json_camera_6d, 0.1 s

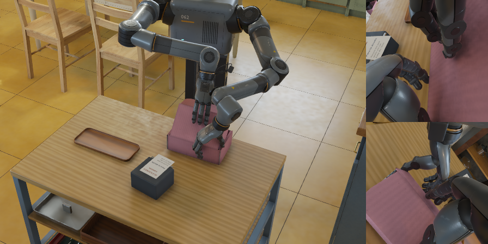R 88 -43 1908, -5 65 75, -19 74 -65, 96, tips 17 -14 121, 29 105 124, 6 107 124, -18 107 121. L 107 98 1865, 22 67 71, 97 -24 -8, 71, tips 16 -2 124, 27 -90 125, 6 -90 125, -16 -90 121. Base. Camera 1278, 2 -80 -60
{"right": {"position": [0.088, -0.043, 1.908], "rotation": [0.980, 0.178, -0.084, -0.190, 0.735, -0.650], "gripper": 0.096, "thumb": [0.017, -0.014, 0.121], "index": [0.029, 0.105, 0.124], "middle": [0.006, 0.107, 0.124], "ring": [-0.018, 0.107, 0.121]}, "left": {"position": [0.107, 0.098, 1.865], "rotation": [-0.121, -0.705, 0.699, 0.968, -0.241, -0.075], "gripper": 0.071, "thumb": [0.016, -0.002, 0.124], "index": [0.027, -0.090, 0.125], "middle": [0.006, -0.090, 0.125], "ring": [-0.016, -0.090, 0.121]}, "base": [0.000, 0.000, 0.000]}

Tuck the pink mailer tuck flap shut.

{"right": {"position": [0.088, -0.042, 1.908], "rotation": [0.980, 0.177, -0.085, -0.189, 0.735, -0.651], "gripper": 0.096, "thumb": [0.017, -0.013, 0.122], "index": [0.029, 0.106, 0.123], "middle": [0.006, 0.107, 0.124], "ring": [-0.017, 0.106, 0.121]}, "left": {"position": [0.108, 0.099, 1.868], "rotation": [-0.120, -0.706, 0.697, 0.968, -0.240, -0.076], "gripper": 0.070, "thumb": [0.017, -0.004, 0.124], "index": [0.027, -0.090, 0.125], "middle": [0.006, -0.090, 0.125], "ring": [-0.017, -0.091, 0.121]}, "base": [0.000, 0.000, 0.000]}
